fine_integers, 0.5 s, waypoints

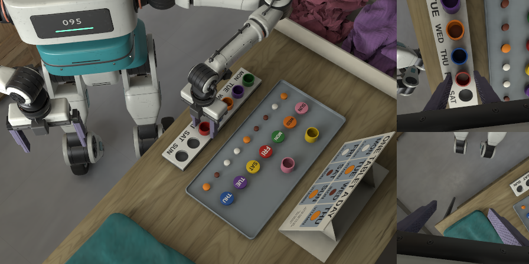R 465 -57 282, 0 0 -100, 0 100 0, 128. L 327 323 34, 0 0 -100, 70 71 0, 54. Base. Camera 1179 257 1562, -48 3 -88, 11 99 -3
46487,-5669,28236,-10,31410,-10,12800,32689,32307,3406,11909,29051,54,5388,0,0,0

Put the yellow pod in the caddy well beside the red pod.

46486,-5666,28235,-11,31409,-11,12800,33370,35918,6469,11907,29049,44,5388,13,8,3
